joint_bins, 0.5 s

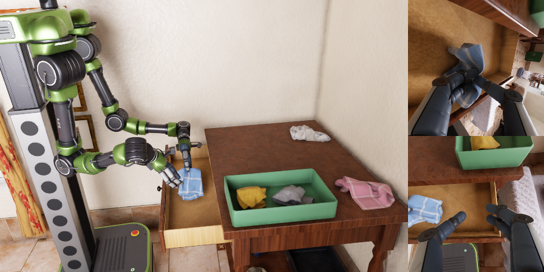R joints 33 -17 131 52 -103 64, 427 -297 874, 57 -3 -82, -4 -100 1, 34, tips 0 -26 145, 12 25 147, -12 25 146. L joints -9 7 77 82 -84 79, 487 -48 759, 1 -67 -74, -12 -74 66, 0, tips 0 5 141, 12 -6 145, -12 -5 144. Torso joints 581. Base. Camera 409 -1308 1542, 12 89 -43, 99 -16 -5

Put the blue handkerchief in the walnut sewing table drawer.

128 128 128 128 128 128 70 128 128 128 128 128 128 128 128 128 143 132 108 128 115 111 0 128 128 128 128 128 128 128 128 128 128 128 128 128
